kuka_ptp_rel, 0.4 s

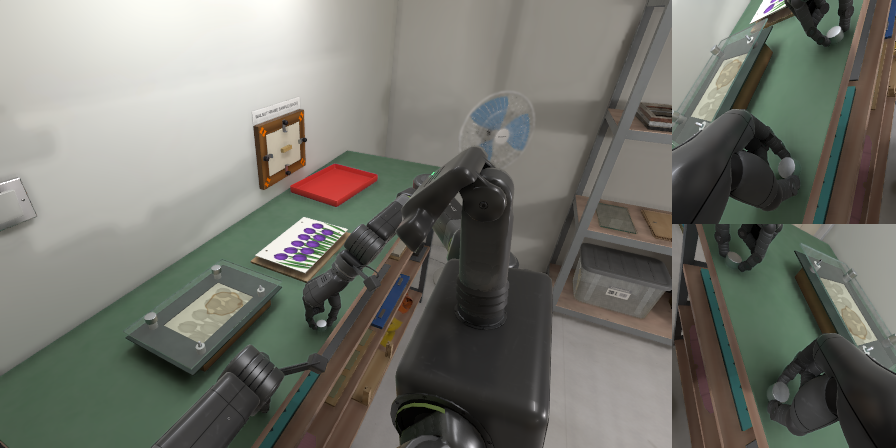R joints 103 57 -95 140 66 -59 46, 368 -107 16, 0 0 -100, 71 70 0, 10, tips 15 29 124, 15 63 126, 6 45 63, -10 43 56, -22 42 51. L joints 125 55 -119 141 65 -48 52, 367 114 15, 0 0 -100, -72 69 0, 9, tips 15 -30 124, 16 -64 125, 7 -45 63, -10 -42 56, -22 -42 51. Torso joints 196. Base. Camera 45 434 652, 41 -77 -50, -88 -47 1

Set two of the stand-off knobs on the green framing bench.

R: PTP_REL {A1 -0.02, A2 0.28, A3 0.00, A4 -0.49, A5 1.37, A6 1.01, A7 -2.68}
R: GRIP(11.9)
R: SET_thumb({thumb_x -1.3, thumb_y -15.3, thumb_z 3.9})
R: SET_index({index_x -1.8, index_y 15.1, index_z 4.1})
L: PTP_REL {A1 -0.34, A2 -0.30, A3 0.48, A4 0.44, A5 -1.28, A6 -1.42, A7 3.08}
L: GRIP(11.1)
L: SET_thumb({thumb_x -0.8, thumb_y 13.5, thumb_z 3.1})
L: SET_index({index_x -1.9, index_y -13.5, index_z 4.2})
